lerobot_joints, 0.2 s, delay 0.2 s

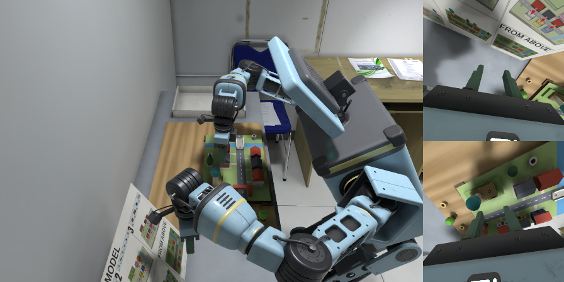R joints 138 25 -89 101 -75 94 -93, 475 -71 152, 0 0 -100, -17 -98 0, 44. L joints 139 48 -94 86 101 -99 49, 567 313 162, 0 0 -100, 18 -98 0, 43. Torso joints 333. Base. Camera 481 906 952, 3 -80 -60, -100 -3 -1
{"right_j1.pos": 137.7, "right_j2.pos": 24.7, "right_j3.pos": -89.4, "right_j4.pos": 101.3, "right_j5.pos": -74.5, "right_j6.pos": 94.0, "right_j7.pos": -92.8, "right_grip.pos": 40, "left_j1.pos": 138.9, "left_j2.pos": 47.8, "left_j3.pos": -93.9, "left_j4.pos": 86.0, "left_j5.pos": 100.6, "left_j6.pos": -99.3, "left_j7.pos": 48.8, "left_grip.pos": 40, "t1.pos": 333.3, "forward.pos": 0.0, "left.pos": 0.0, "turn_left.pos": 0.0}

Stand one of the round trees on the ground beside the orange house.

{"right_j1.pos": 137.7, "right_j2.pos": 7.3, "right_j3.pos": -89.7, "right_j4.pos": 89.6, "right_j5.pos": -74.8, "right_j6.pos": 92.4, "right_j7.pos": -87.3, "right_grip.pos": 40, "left_j1.pos": 138.8, "left_j2.pos": 47.8, "left_j3.pos": -93.9, "left_j4.pos": 86.0, "left_j5.pos": 100.6, "left_j6.pos": -99.2, "left_j7.pos": 48.8, "left_grip.pos": 40, "t1.pos": 333.8, "forward.pos": 0.0, "left.pos": -0.2, "turn_left.pos": 0.0}
